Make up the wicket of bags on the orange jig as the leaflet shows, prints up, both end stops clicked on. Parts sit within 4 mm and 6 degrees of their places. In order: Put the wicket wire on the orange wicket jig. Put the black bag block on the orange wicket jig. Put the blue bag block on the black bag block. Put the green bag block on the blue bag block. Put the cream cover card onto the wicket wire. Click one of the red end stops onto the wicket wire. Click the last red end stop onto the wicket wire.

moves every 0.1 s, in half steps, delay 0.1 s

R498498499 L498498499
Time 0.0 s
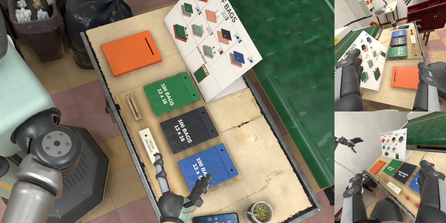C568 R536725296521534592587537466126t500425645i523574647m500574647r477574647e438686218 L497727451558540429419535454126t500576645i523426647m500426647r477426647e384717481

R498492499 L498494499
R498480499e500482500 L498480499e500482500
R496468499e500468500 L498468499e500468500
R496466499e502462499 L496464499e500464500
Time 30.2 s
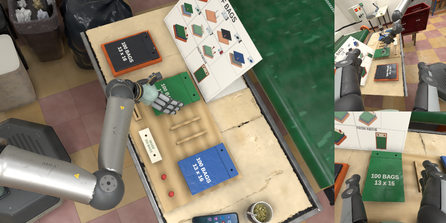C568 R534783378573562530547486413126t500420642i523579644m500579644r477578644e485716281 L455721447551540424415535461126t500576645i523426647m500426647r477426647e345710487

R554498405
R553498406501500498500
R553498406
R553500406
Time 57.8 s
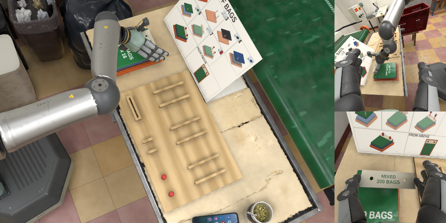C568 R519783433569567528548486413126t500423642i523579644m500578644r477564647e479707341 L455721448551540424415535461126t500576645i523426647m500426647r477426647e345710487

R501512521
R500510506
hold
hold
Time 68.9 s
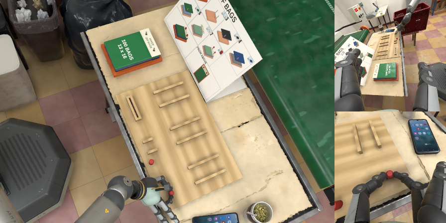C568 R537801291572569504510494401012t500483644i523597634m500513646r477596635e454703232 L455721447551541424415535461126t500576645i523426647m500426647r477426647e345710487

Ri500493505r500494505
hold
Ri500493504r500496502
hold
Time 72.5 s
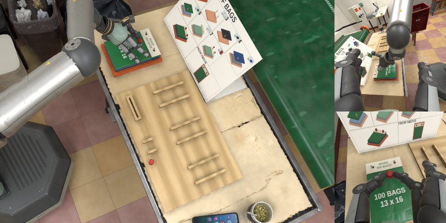C568 R505780437571569514523496403012t500483645i523578645m500513646r477584643e464694363 L455721448551540424415535461126t500576645i523426647m500426647r477426647e345710487

R499514568
R512518540
R516518517
R512510501
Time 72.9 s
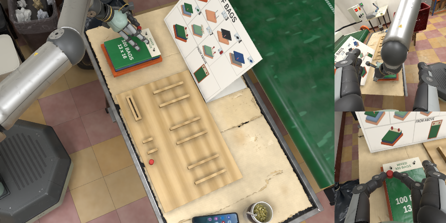C568 R505783448571569515524496403012t500483645i523578645m500513646r477584643e457699370 L455721448551540424415535461126t500576645i523426647m500426647r477426647e345710487

R503502497
hold
hold
hold
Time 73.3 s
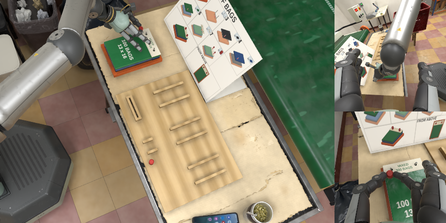C568 R506784448571569515524496403012t500483645i523578645m500513646r477584643e456701370 L455721447551540424415535461126t500576645i523426647m500426647r477426647e345710487

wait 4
R500498494
hold
hold
hold
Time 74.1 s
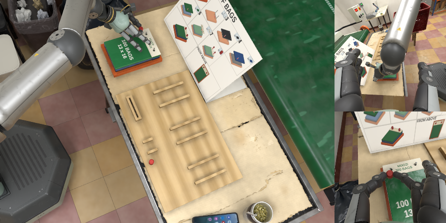C568 R506785447571569515524496403012t500483645i523578645m500513646r477584643e457701370 L455721448551540424415535461126t500576645i523426647m500426647r477426647e345710487

R511498499
R521498499
R523500498
R521500497
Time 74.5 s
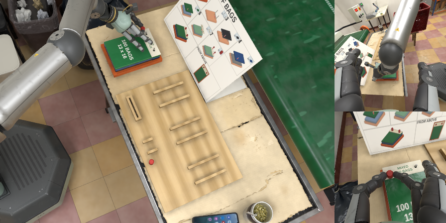C568 R509785448571568515524496403012t500483645i523578645m500513646r477584643e456701370 L455721448551540424415535461126t500576645i523426647m500426647r477426647e345710487

R515500498e496516501
R507502498e498520499
R501504496t500510496m500487495r500504497e498518499
R501504496e498518499
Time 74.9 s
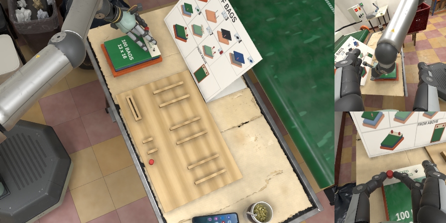C568 R512785448571569515524496403012t500483645i523578645m500513646r477584643e457703370 L455721448551540424415535461126t500576645i523426647m500426647r477426647e345710487

R499506496e496516501
R497508495
R497510497
R499512498
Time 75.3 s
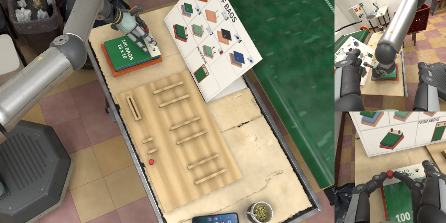C568 R512787448571569515524496403012t500484644i523578645m500514646r477584643e457705369 L455721448551540424415535461126t500576645i523426647m500426647r477426647e345710486

R501508498
R499506496
hold
hold
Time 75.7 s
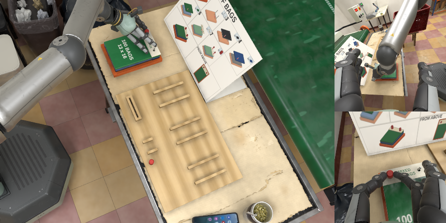C568 R512790448571569515524497403012t500484644i523578645m500514646r477584643e457707369 L455721448551540424415535461126t500576645i523426647m500426647r477426647e345710486

hold
Rt500507497m500490496r500504497
Rt500502499m500496499r500502499
Rt500499500m500501500r500501500
R499496496
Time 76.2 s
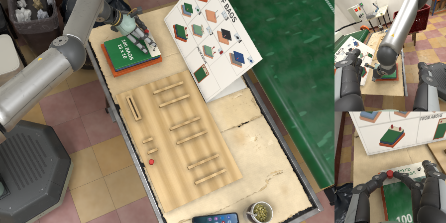C568 R512789448571569515524497403013t500483644i523578645m500514647r477583644e457707369 L455721448551540424415535461126t500576645i523426647m500426647r477426647e345710486

R499492498498500499500t500499500m500501500
R501486498t500499500m500501500
R499484498498502501500t500497500i500504498m500504500r500503498
R499484498498502501500
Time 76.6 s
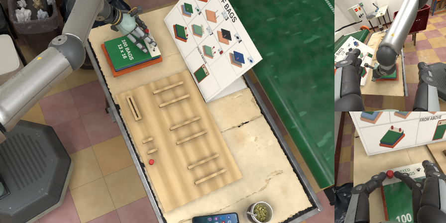C568 R512788448571569515524495403016t500482644i523578645m500516647r477584643e456707370 L455721448551540424415535461126t500576645i523426647m500426647r477426647e345710486

Ri500510495r500507495
Ri500514492r500511492
Ri500513491r500511492
Ri500511492r500511492
